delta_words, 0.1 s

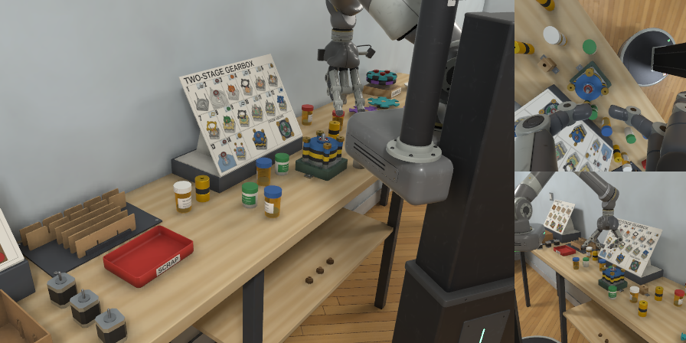R 238 408 1319, 0 100 0, 15 0 -99, 25, tips 0 -25 158, 30 124 157, 0 23 160, -30 122 160. Base. Camera 647, 1 44 90, 100 -1 0

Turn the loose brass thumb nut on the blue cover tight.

done
